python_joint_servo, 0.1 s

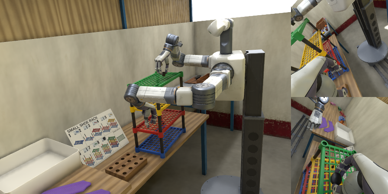R joints 91 16 -55 109 78 -95 38, 440 54 549, -1 -1 -100, 64 77 -1, 25, tips 15 25 125, 24 66 126, 6 65 125, -10 43 56, -22 42 51. L joints 89 82 -88 87 127 -95 -95, 421 449 360, 0 0 -100, 23 97 0, 34, tips 15 -22 124, 24 -71 125, 6 -71 125, -10 -41 66, -21 -39 59. Torso joints 710. Base. Camera 50 1474 848, 33 -89 -30, -94 -32 -10
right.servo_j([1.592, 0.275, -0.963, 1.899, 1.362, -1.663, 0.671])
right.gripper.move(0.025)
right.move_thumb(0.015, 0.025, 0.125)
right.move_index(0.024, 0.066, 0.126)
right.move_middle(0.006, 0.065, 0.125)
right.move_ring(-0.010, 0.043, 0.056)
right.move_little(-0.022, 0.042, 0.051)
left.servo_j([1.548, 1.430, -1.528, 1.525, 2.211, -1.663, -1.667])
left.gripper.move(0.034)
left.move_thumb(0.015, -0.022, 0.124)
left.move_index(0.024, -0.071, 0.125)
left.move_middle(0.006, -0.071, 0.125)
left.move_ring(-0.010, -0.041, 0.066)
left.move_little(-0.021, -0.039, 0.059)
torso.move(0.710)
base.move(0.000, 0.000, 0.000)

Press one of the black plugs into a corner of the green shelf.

right.servo_j([1.613, 0.120, -1.015, 1.765, 1.306, -1.610, 0.646])
right.gripper.move(0.010)
right.move_thumb(0.017, 0.042, 0.120)
right.move_index(0.022, 0.055, 0.123)
right.move_middle(0.006, 0.057, 0.122)
right.move_ring(-0.011, 0.043, 0.056)
left.servo_j([1.548, 1.430, -1.528, 1.526, 2.212, -1.662, -1.667])
left.move_middle(0.006, -0.072, 0.125)
